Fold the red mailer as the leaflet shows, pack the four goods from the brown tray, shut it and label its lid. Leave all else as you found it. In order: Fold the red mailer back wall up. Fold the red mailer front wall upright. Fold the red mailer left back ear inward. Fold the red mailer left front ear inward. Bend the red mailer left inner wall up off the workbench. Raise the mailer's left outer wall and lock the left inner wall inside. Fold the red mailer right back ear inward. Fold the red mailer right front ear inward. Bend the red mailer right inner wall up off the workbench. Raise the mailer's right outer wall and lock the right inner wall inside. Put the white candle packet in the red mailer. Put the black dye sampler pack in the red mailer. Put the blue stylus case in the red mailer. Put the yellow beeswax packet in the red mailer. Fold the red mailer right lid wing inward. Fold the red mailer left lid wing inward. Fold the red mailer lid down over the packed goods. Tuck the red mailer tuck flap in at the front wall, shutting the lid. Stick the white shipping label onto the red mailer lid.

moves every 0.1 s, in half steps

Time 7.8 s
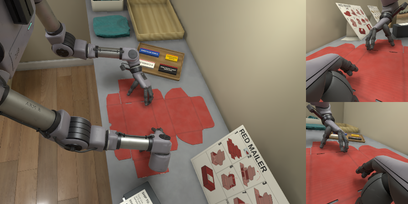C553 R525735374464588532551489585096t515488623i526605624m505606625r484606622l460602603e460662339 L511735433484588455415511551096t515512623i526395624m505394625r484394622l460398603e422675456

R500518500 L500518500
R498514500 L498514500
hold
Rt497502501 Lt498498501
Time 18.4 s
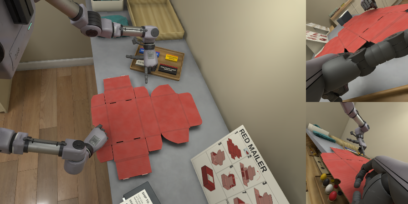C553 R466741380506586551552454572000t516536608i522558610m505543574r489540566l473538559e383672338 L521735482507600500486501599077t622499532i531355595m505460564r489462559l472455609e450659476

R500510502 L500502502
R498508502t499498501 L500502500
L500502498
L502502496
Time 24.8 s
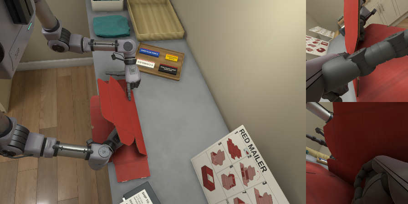C553 R495736391523568570552431550000t517542602i522558610m505543574r489540566l473538559e407677338 L498734447503599490475510596074t622499532i530359600m505460564r489462559l472455609e416675463

L512498505498506500500i500498498
L523500506496506498500i500496495
Rt493485506 L529500508493506495500i501495494
L531500507493506493500i501496494
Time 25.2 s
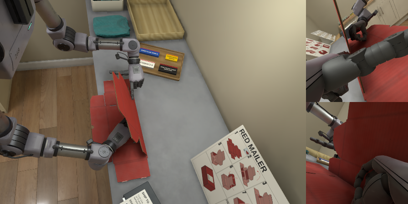C553 R495736391523568570552431550000t517542602i522558610m505543574r489540566l473538559e407677338 L502734448504599486479514597076t622499532i530356596m505460564r489462559l472455609e421674464

Rt493484506 L533502509493506493500i500498496
Rt494484505 L533504511491506491500i500500499
L535508513491506491500i500504504
L535512515493506491500i499506508
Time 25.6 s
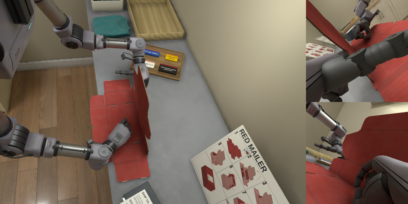C553 R495736391524568570552431550000t517541602i522558610m505543574r489540566l473538559e407677338 L511735450510597479485522596076t622499532i530356595m505460564r489462559l472455609e430671467

Rt494484506 L534514517493504491500i499504506
L526516524495500490500i499504506
L517514533499498492500i500504505
L507510539501500494500i500501501
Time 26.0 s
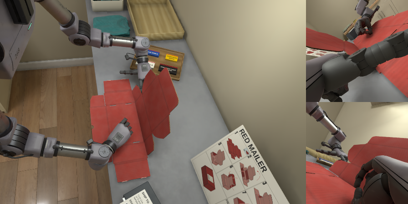C553 R495736391524568570552431550000t517541603i522558610m505543574r489540566l473538559e407677338 L517738455515596476486526596074t622499532i530361602m505460564r489462559l472455609e438668469

L500508550502500496500i500496496
L500510564i501493491
L497510577i501495494
L495508585504500500500i500498497
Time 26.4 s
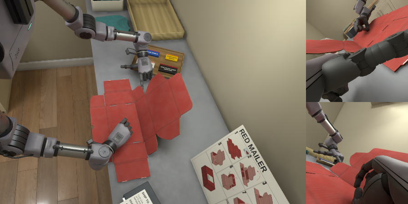C553 R495736391523568570552431550000t517541603i522558610m505543574r489540566l473538559e407677338 L517740470517596477487526596076t622499532i530357597m505460564r489462559l472455609e443663476

L494506565i500497496
L494502529
hold
Li500499498
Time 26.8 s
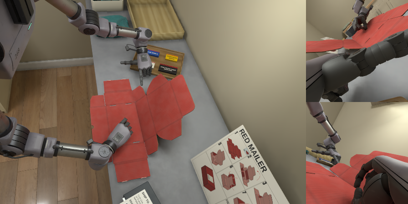C553 R495736391523568570552431550000t517541603i522558610m505543574r489540566l473538559e407677338 L516741476517596478487524596076t622499532i530355595m505460564r489462559l472455609e447659479

L500500500
hold
Li500497497
hold
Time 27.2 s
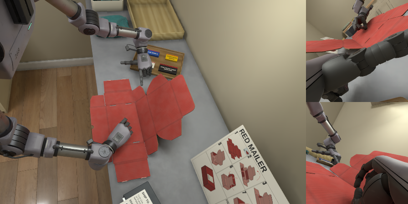C553 R495736391523568570552431550000t517541603i522558610m505543574r489540566l473538559e407677338 L516741476517596478487524596076t622499532i530355596m505460564r489462559l472455609e447659479

Li500498498
Li500502502
hold
Li500499499
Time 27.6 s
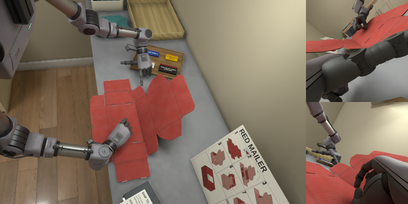C553 R495736391523568570552431550000t517541603i522558610m505543574r489540566l473538559e407677338 L516741476517596478487524596075t622499532i530359600m505460564r489462559l472455609e447659479

Li501496495
hold
Li500499499
hold
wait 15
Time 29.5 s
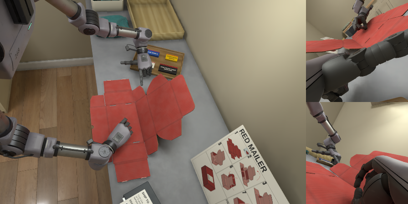C553 R495736391523568570552431550000t517541603i522558610m505543574r489540566l473538559e407677338 L516741476517596478487524596077t622499532i531355595m505460564r489462559l472455609e447659479

R509498507 L499486506
R523472512t494485505 L497472510
R533454511 L497466512
R533446509504500498500t500500501 L499468508
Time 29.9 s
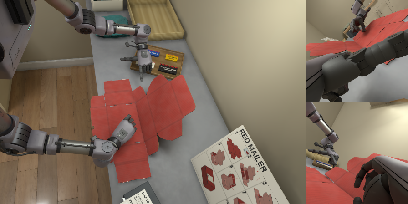C553 R500730393523567570551430550008t512527608i522558610m505543574r489540566l473538559e408677340 L516736478517596478487524596077t622499532i531355595m505460564r489462559l472455609e442661482

R518466504t503507500 L499480506
Rt504508500
hold
R500500500
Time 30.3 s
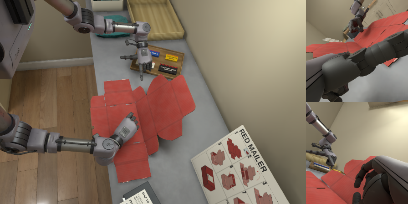C553 R502726393524567571551429549001t515535608i522558610m505543574r489540566l473538559e408677341 L515733479517596478487524596077t622499532i531355595m505460564r489462559l472455609e440661483

hold
hold
Lt499502504i500502502l500499500
Lt490511531i498510511m500500502l500500499
Lt470518559i498520519m500499505r500500502l502509494
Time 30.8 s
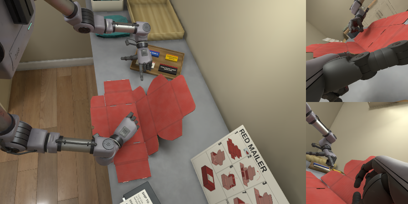C553 R502726394524566571551429549000t515535608i522558610m505543574r489540566l473538559e408677341 L515733479517596478487524596079t620503541i530358599m505460564r489462559l473457609e441661483

Lt442516571i497528522m500498509r500499504l503516477
Lt416505558i497527517r500498506l501510460
Lt428498532i498521511m500498505r500498505l499497459
Lt443492518m500498503l498491477
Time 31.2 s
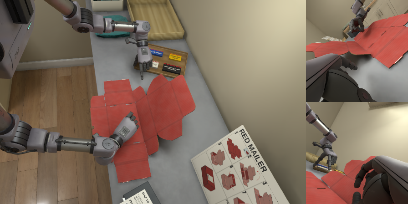C553 R502726394524566571551429549000t515535608i522558610m505543574r489540566l473538559e408677341 L515731480515597480485522596081t546520617i526392623m505457573r489460565l474467564e439661483

Lt457489509
Lt468487505l499497499
Lt480491501l500498499
Lt495498500
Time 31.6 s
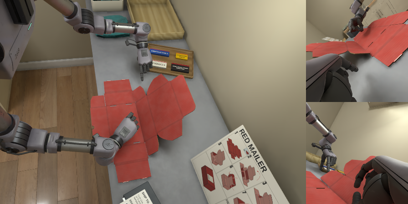C553 R502726393524566571551429549000t515535608i522558610m505543574r489540566l473538559e408677341 L515733479517596479486524596067t510508624i526395625m505456575r489460566l473463560e440661482

Lt499502500 B499501500
Lt502504499 B491503500
Lt503503499 B477506501
Lt504501500 B465509501
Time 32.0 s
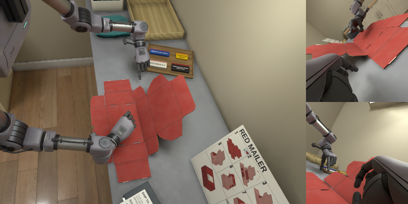C553 R499725395524566571551429549000t515535608i522558610m505543574r489540566l473538559e404677342 L512733480517596478487524596071t511512622i526395625m505456575r489460566l473463560e436661484

Lt504500500 B464510501
B473508500
hold
hold
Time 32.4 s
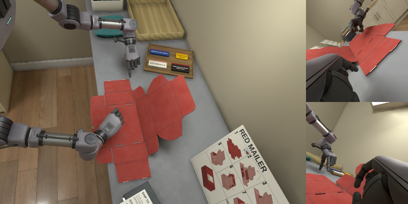C553 R486726398524566571551429549000t516535608i522558610m505543574r489540566l473538559e392677345 L499733483517596478487524596071t515512622i526395625m505456575r489460566l473463560e424661487

hold
hold
hold
hold
